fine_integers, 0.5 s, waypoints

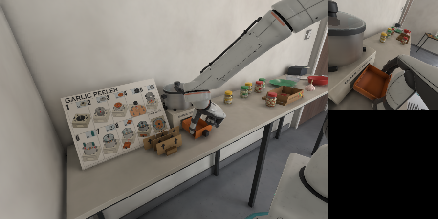R 533 -14 39, 30 -5 -95, -18 -98 0, 92, tips 22 9 177, 33 122 178, 9 121 178, -14 61 80, -32 60 72. Base. Camera 172 574 463, 65 -63 -42, -72 -69 -8
53346,-1367,3915,30704,-2752,4745,9170,2160,864,17659,3334,12201,17795,884,12127,17807,-1418,6122,7955,-3152,5977,7216,0,0,0

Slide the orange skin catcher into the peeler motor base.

54814,-1175,4012,30446,-3834,4712,7670,2213,2778,17576,3261,11283,17796,877,10994,17604,-1455,6081,7961,-3104,5980,7232,-3,-10,0
